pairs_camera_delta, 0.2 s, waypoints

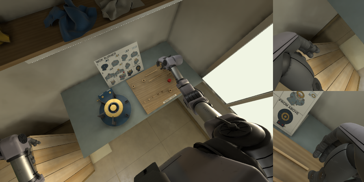R 220 -227 934, 0 36 93, -53 -79 30, 26, tips 15 26 124, 22 67 125, 5 67 125, -11 40 66, -27 37 59. L -577 346 564, 10 83 55, 56 41 -72, 96, tips 15 12 123, 26 -105 124, 5 -106 125, -16 -106 122, -40 -102 103. Base. Camera 943, 0 -36 -93

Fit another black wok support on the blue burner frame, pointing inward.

R: position x=+1 y=+0 z=+0 grip=-1 thumb thumb_x=+0 thumb_y=+0 thumb_z=+0 index index_x=+0 index_y=+0 index_z=+0 middle middle_x=+0 middle_y=+0 middle_z=+0 ring ring_x=+0 ring_y=+0 ring_z=+0 little little_x=+0 little_y=+0 little_z=+0 | L: position x=+1 y=+0 z=+1 rotation rx=+0.0 ry=+0.0 rz=+0.0 | base forward=+0 left=-58 turn_left=+0.0
